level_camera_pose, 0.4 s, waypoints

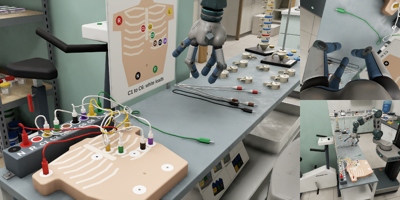R 152 289 912, -10 99 13, -59 -16 79, 147, tips 0 -47 157, 18 0 157, 0 119 142, -18 0 158. Base. Camera 459, 0 39 92, 100 0 0
R538572478490599513441484579147t500500500i500500500m500500500r500500500 B500500500

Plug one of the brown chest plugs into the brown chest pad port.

R567572500492599508428489569147
